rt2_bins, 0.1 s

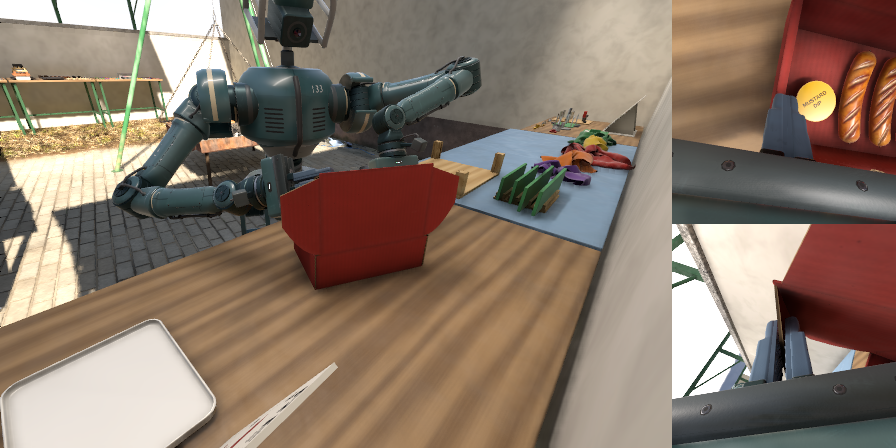R 515 -39 217, 53 78 34, 52 1 -85, 5. L 446 166 95, 44 0 -90, 1 -100 1, 0. Base. Camera 1017 -212 398, -83 32 -46, 34 94 3

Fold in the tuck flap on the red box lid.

0 128 128 131 128 150 128 189 128 128 128 128 128 128 255 128 128 128
